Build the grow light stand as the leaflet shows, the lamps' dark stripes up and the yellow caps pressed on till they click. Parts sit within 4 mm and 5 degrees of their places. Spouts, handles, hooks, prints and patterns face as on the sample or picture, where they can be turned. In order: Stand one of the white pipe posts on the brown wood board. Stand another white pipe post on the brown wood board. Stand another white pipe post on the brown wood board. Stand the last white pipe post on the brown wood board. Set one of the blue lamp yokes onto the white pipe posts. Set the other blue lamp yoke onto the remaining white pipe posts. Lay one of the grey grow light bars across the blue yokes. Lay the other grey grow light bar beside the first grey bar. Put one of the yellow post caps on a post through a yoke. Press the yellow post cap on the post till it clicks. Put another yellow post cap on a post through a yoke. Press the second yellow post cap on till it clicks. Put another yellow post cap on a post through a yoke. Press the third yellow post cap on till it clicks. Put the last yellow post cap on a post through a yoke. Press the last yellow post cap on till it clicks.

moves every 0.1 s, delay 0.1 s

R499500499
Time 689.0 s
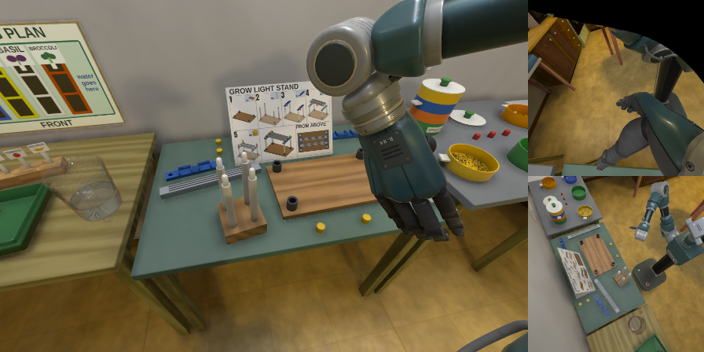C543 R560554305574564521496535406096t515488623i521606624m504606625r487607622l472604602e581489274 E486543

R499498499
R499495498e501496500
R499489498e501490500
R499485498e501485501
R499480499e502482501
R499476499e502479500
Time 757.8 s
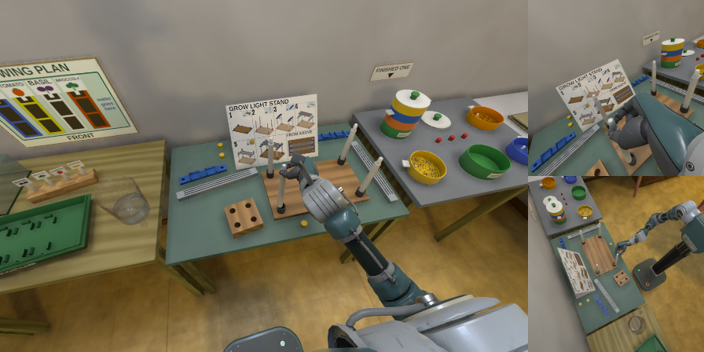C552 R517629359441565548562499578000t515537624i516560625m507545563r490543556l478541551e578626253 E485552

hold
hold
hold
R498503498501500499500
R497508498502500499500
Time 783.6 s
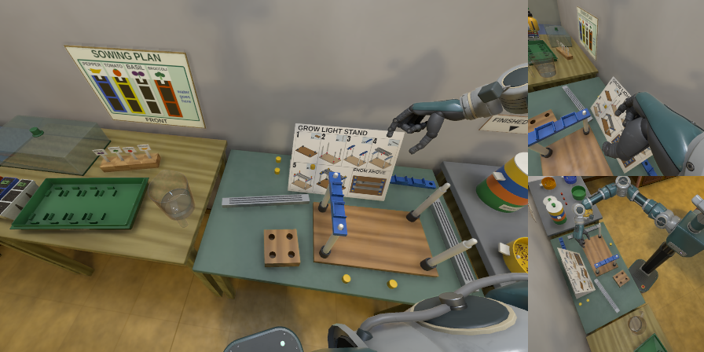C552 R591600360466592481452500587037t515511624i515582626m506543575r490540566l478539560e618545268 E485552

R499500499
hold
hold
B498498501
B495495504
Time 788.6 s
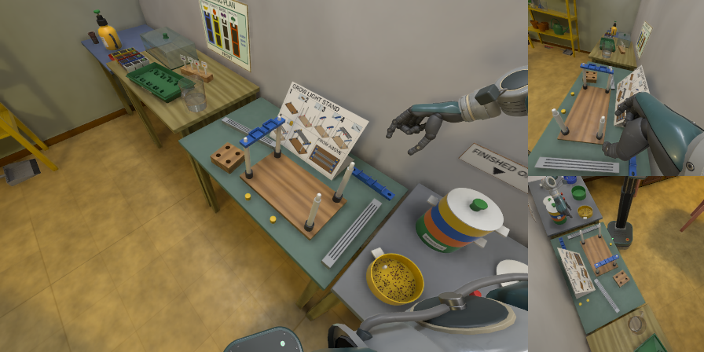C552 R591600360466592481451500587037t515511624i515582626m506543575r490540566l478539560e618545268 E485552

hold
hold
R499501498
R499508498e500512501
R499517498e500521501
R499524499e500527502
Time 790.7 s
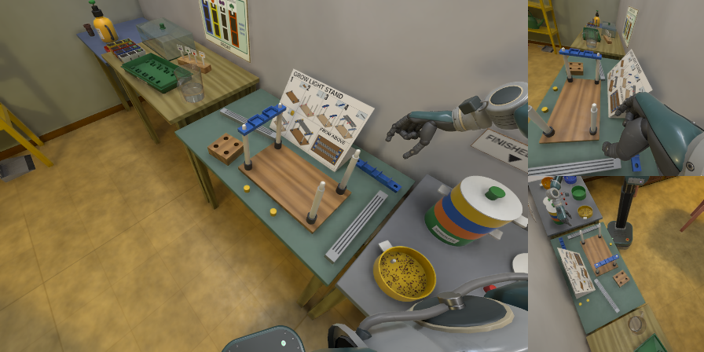C552 R595611366463592489473500596037t515511624i515582626m506543575r490540566l478539560e618547269 E485552

R511527513501520499500
R511527514501520499500
R511528514500520499500
R511529514500520499500
R511529515500520499500
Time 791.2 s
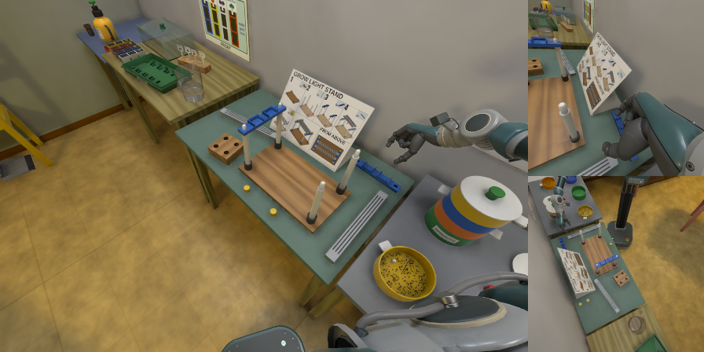C552 R602626374462592503508500600037t515511624i515582626m506543575r490540566l478539560e618554271 E485552

R511531516501520499500
R511533517501520499500
R512536518500520499500
R512538519500520499500
R513540520500520498500
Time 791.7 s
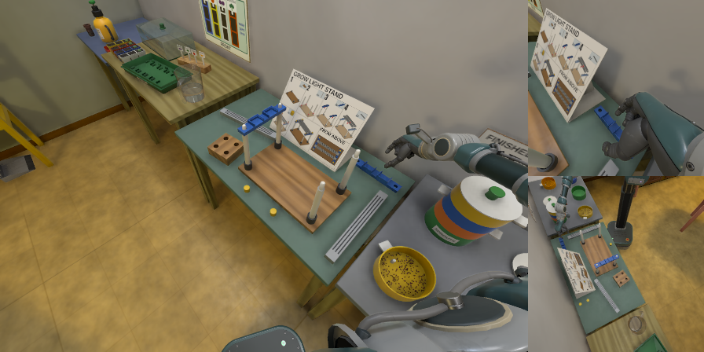C552 R609644385466593516542500591037t515511624i515582626m506543575r490540566l478539560e613570277 E485552

R513541519500520498500
R512540518500520499500
R510536514500520499500
R507529511500518499500
R504519506500514499500
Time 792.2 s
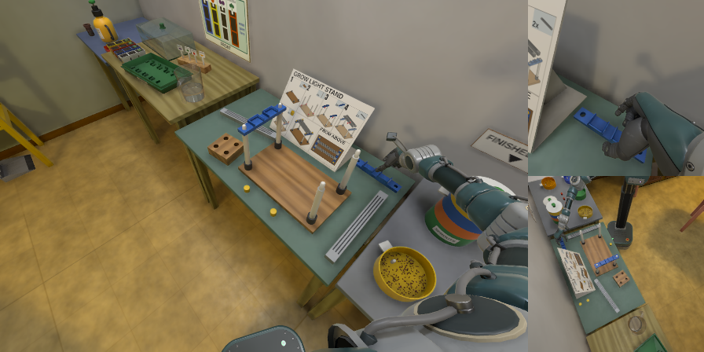C552 R615663394474593525570500571037t515511624i515582626m506543575r490540566l478539560e602587286 E485552

R502509502500510499500
R501502499500506499500
R500499498
hold
hold
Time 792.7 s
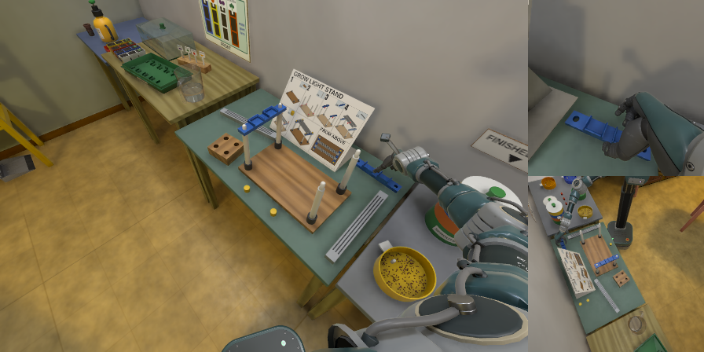C552 R616666395478593528577499564037t515511624i515582626m506543575r490540566l478539560e599590288 E485552

hold
hold
hold
R498499498
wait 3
R498508498t500505500i500495500
R498518498
R498521498t500505500i500495500
R499518499t500502500i500497500
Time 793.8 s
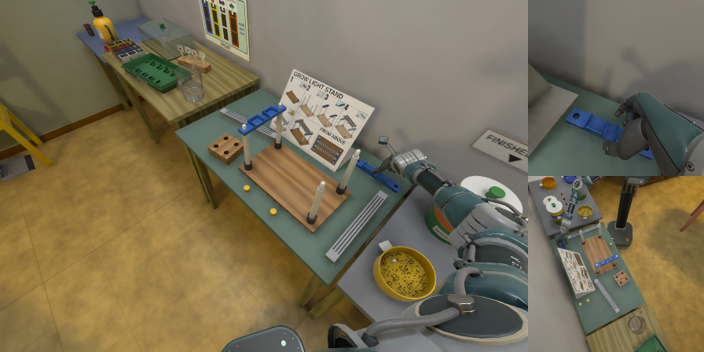C552 R616671395478594527577500564031t515515624i515578626m506543575r490540566l478539560e596593290 E485552

R499515498t500508499i501492499m500500498r500500498l501500498
R499513497t500501500i500498500m500500499r500500499l501500500
Ri500502500r500500501
R499501498m500500501r500500501l500500501
Ri500502500
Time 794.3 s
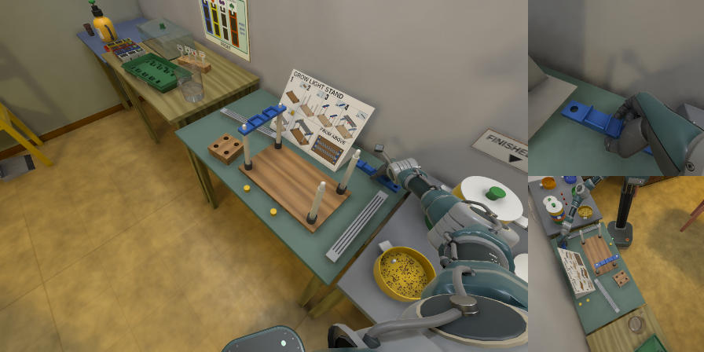C552 R616678394478594527577500564026t515518624i515575626m506543573r490540566l479539560e592596292 E485552

Rt500505500i500495500
hold
Ri500495500
Rt500504500i500494500
Rt500504500
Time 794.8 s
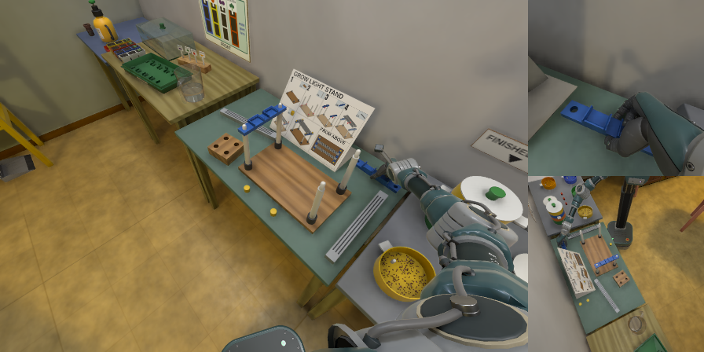C552 R616678395478594527577500564021t515522624i515571626m506543574r490540566l479539560e592596292 E485552

Rt499500500i500498500
Rt500506499i501493498m500500499r500500499l500500499
Rt501513497i502487496m500500497r500500497l500500497
Rt501518496i502483495l501500497
Ri502485496m500500497r500500497
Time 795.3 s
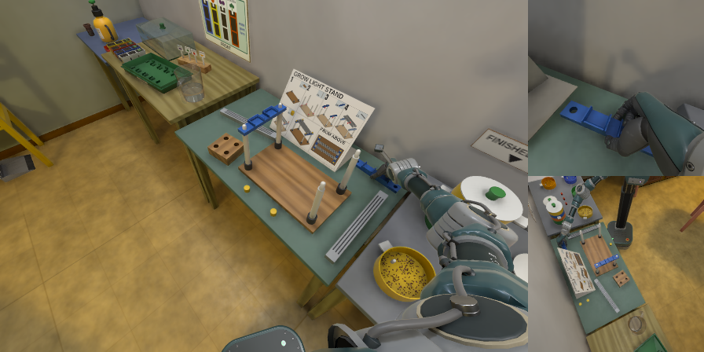C552 R616678395478594527577500564018t515523624i516568625m506543572r490540564l479539557e592596292 E485552

R498496498t502518496i502484496m500500497r500500497l501501497
R498491498m500500497
R499485498m500500497r500500497
R499479497t501512497i501489497m500500497r500500497l500500498
R499476497t500507498i500493498m500500497l500500498
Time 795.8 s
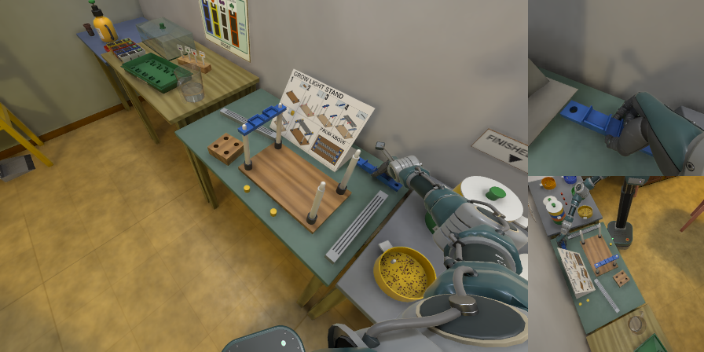C552 R616673395478594528577499564018t515524624i515569625m507544567r490540560l479540554e595594290 E485552

R499477498m500500497r500501498l500500498
R499484498m500501498l500501498
R498492498t501508499m500501498l500501499
Rr499501499
hold
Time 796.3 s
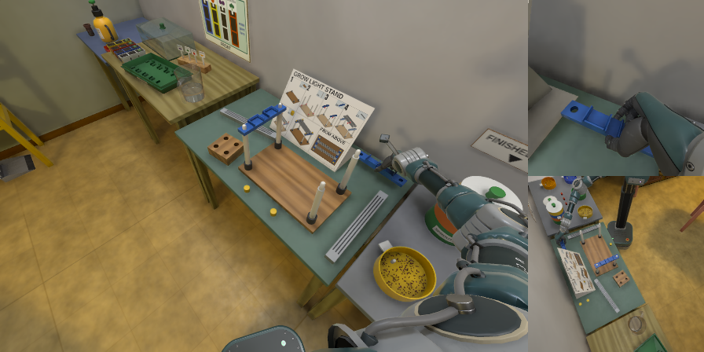C552 R616667395478594528577499564019t515523624i515569625m507545564r490541558l479541552e599591288 E485552

hold
R502489497500498500500
R505479496500496500500
R509465493500493500500t500509498i501492499r500501499
R508457491500490500500t500508498i501493499
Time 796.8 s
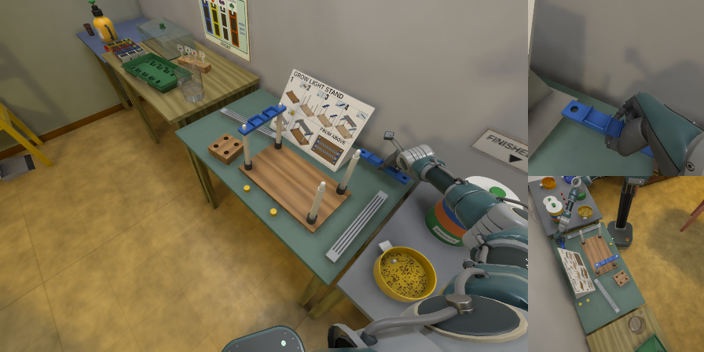C552 R618660393476594526573500568019t515523624i515569625m507545563r490542557l478541552e603586285 E485552

R506450490500487500500t500509498i501492498
R501450489500485500500t500507499
R495450488500483500500t501509498i502490498
R489452487500482500500t501511498i502489498
R484455486500481500500t501514497i502488497r500501499l500501499
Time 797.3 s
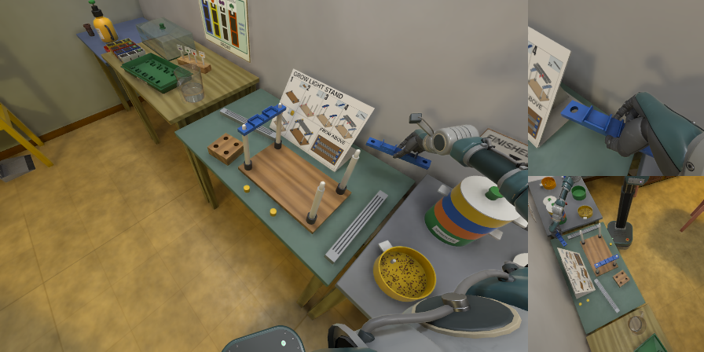C552 R618635388471594519552499585019t515523624i515569625m507545563r490542557l478541552e613569277 E485552

R481458486500480501500t501515497i502486497
R478461486500480501500t501517496i502484496
R475464486500481500500i502483496m500501499
R471467485499481500500
R469469485499481501500
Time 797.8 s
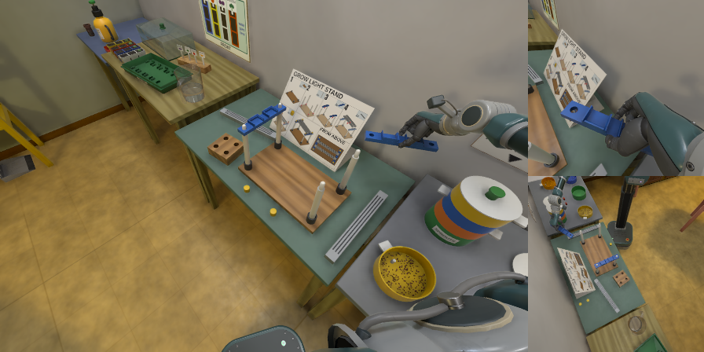C552 R606616381466594507520500598018t515524624i515568625m507545563r490543556l478542551e617555272 E485552

R467471485500480501500
R466473484500480500500
R463476483500481500500
R461479482499481501500
R459482481499481501500
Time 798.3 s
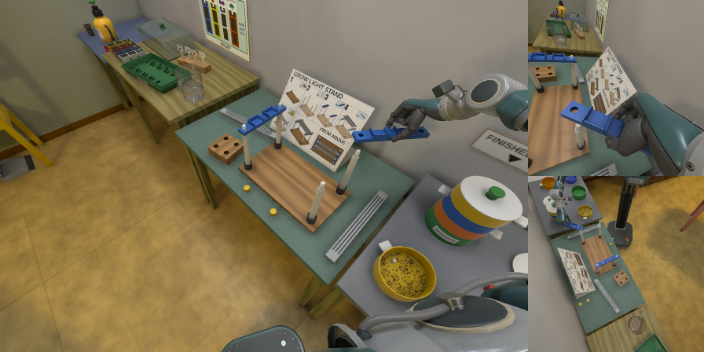C552 R588603373465594495485500599019t515524624i514568625m507545562r490543556l478542551e618550270 E485552

R457485481500480501500
R456491479500480500500
R455497478500481500500t501515496i503485496
R457505479499481500500t501514497i503487497
R460513480499481501500t501512497i502488497
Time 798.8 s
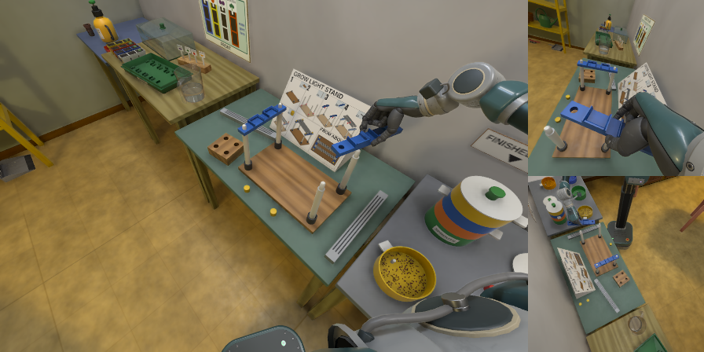C552 R566600363470594483452501588019t515524624i516569626m507545562r490543556l478542551e618554272 E485552

R467524483499482501500t501510498i501490497
R476531487500483500500t500507499i500492498e494522511
R487530492500487500500e494519510
R494522496500491500500t501508499m500499501l500500501
R498512497i501493499
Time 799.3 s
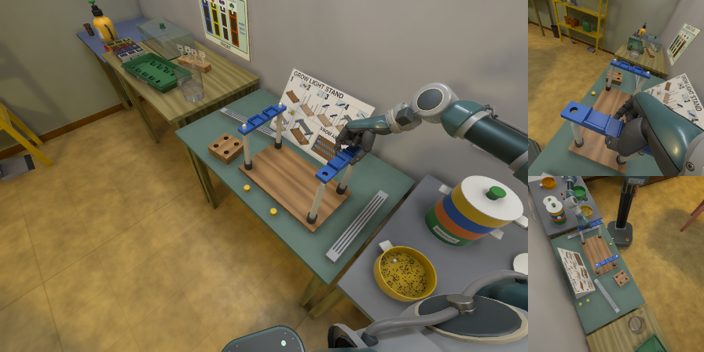C552 R556613357475593475431501572019t515523624i515569625m507545563r490543556l478542551e615564277 E485552

R499504498
hold
hold
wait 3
R500499500
hold
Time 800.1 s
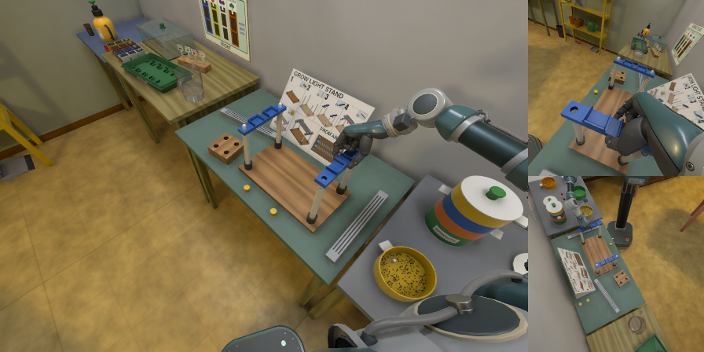C552 R556614357475593474431501572019t515523624i515570626m507544563r490543556l478542551e615565277 E485552

hold
R499499499
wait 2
R500503498
R501507498
R500510498
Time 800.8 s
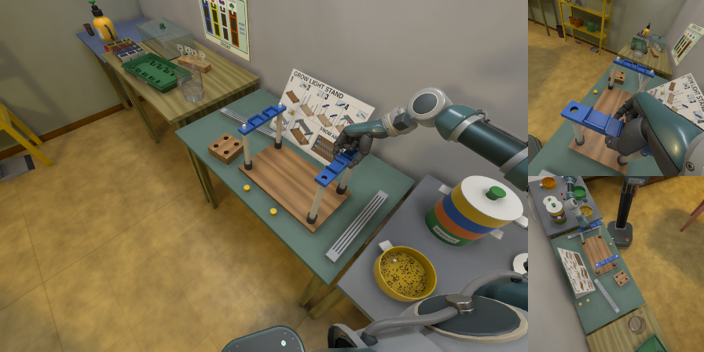C552 R556615357475593474430501572019t515523624i515570626m507544563r490543556l478542551e615565277 E485552

R499509499
R499509499
R500508498
R499505498
hold
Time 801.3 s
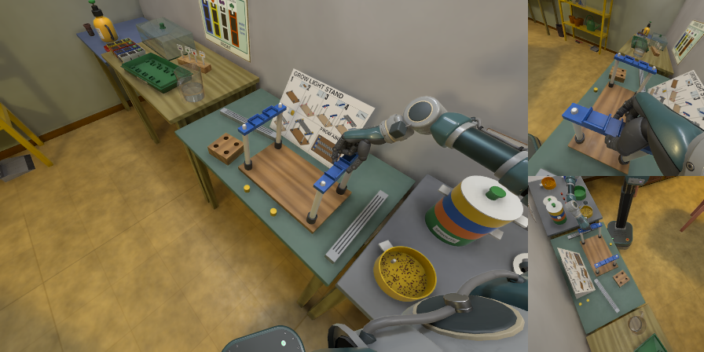C552 R557620357475593474430501572019t515523624i515569626m507544563r490543556l478542551e614566277 E485552

hold
R499499499
hold
hold
R500502499
R500505499
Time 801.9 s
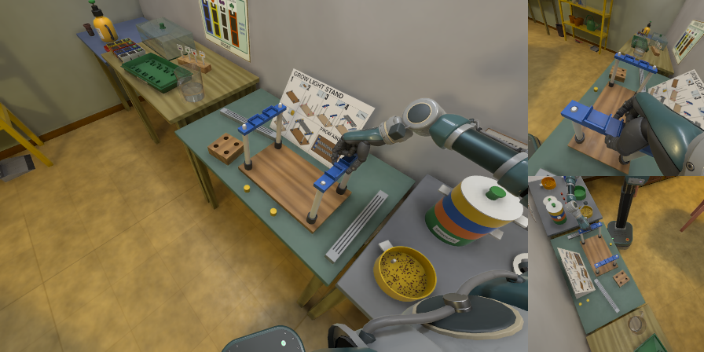C552 R557620357475593474430501572019t515523624i515569626m507544563r490543556l478542551e614567277 E485552

R500507499
R500506499
hold
hold
hold
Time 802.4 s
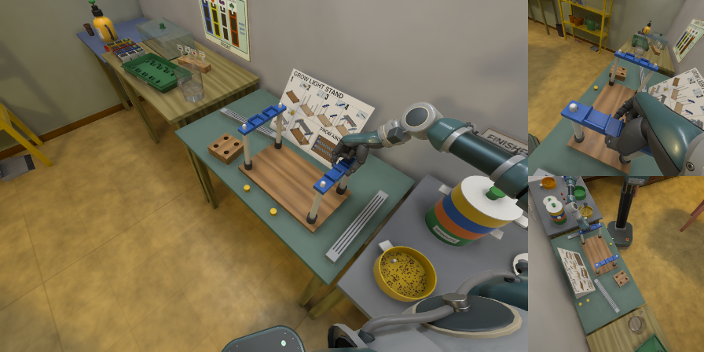C552 R557623358475593474430501572019t515523625i515569626m507544563r490543556l478542551e614568278 E485552

hold
R499500499
hold
R500501498
hold
Rt499508498i501491498r500500501
R499500499t500510497i502489497
Rt500508498i501491498r500500499
Rt500503500i500497500r500500499
R499500498t500500501i500501500
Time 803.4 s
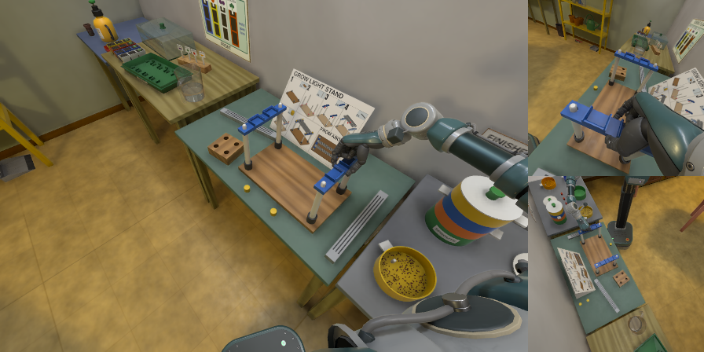C552 R557623358475593474431501572020t515522624i515569626m507544563r490543556l478542552e614568278 E485552

Rt500499500i500502500
R499501498t500498500i500503500
Rt500498500i500503500
Rt500495500i500506500m500500502r500499501l500499501
Rt500496500m500499506r500497503l500500503
Ri500503500m500500506r500498506l500499504
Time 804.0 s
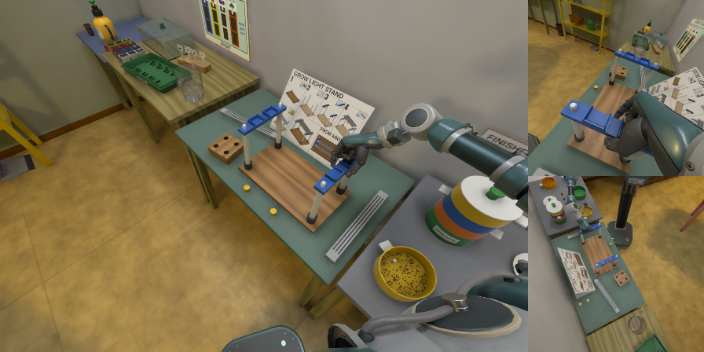C552 R557624357475593474430501572026t515519625i515575626m507544564r490542557l478542552e614568277 E485552

Rm500500506r500499504l501498505
Rm500500505
Rr500500502l501500502
R499498499m500500503l500500502
Rr500500502
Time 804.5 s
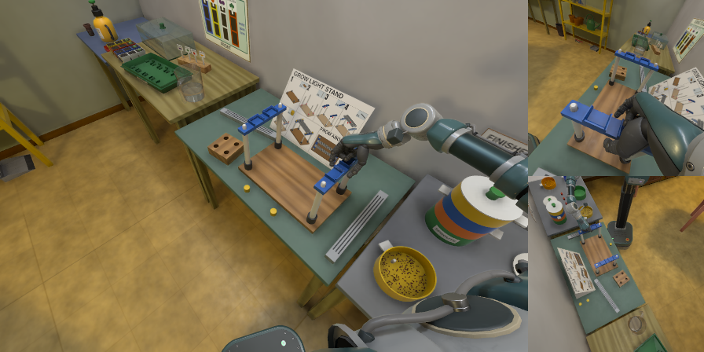C552 R557624357475593474430501572029t515517625i515577626m507544573r490541562l478540557e614568277 E485552

R499497499r500500502
R499492499r500500502l501499501
R499486499r500500502
R499480499r500500502
R499477498t500498500i500502500
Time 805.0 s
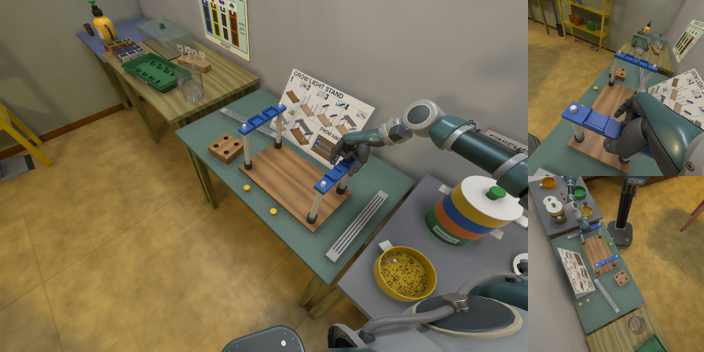C552 R557620357475593474431501572029t515517625i515577626m507544574r490540565l479539560e614566277 E485552

R501478498t500494500i500505500
R505482496i500505500
R514487490
R525492483t500499500
R536499478
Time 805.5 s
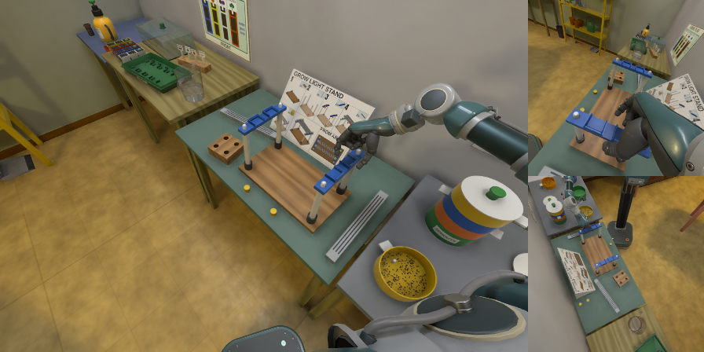C552 R561611355475593474430501572037t515511625i515582626m507544574r490540566l479539560e617557273 E485552

R541507475501500499500
R538520477502500499500
R531532480502500499500
R521542483502499499500
R514547486502499498500
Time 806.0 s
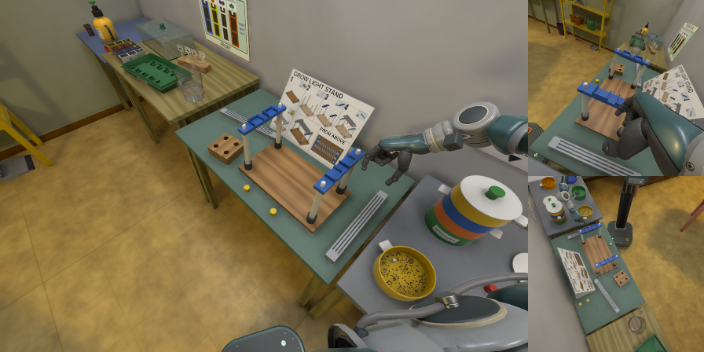C552 R579620345476594477430500572037t515511625i515582626m507544574r490540566l479539560e619542267 E485552

R507550489
R505551491501500499500
R503552493
R502552494501500499500
R500549496
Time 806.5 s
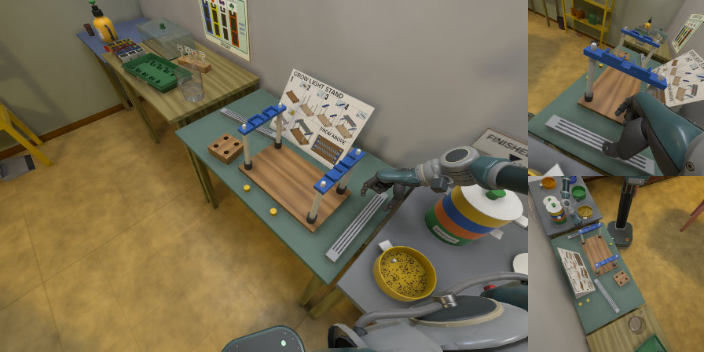C552 R583647341477595478430499571037t515511625i515582626m507544574r490540566l479539560e618556270 E485552

R500544497
R500534498
R499523498
R499511499
hold
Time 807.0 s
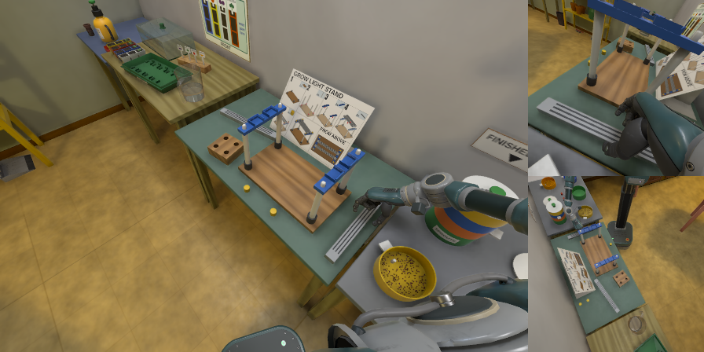C552 R583665340478595479430499571037t515511625i515582626m507544574r490540566l479539560e616568272 E485552

hold
hold
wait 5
R499507499500500499500t500505500i500495500
R499515499
R499519499t500505500i500495500
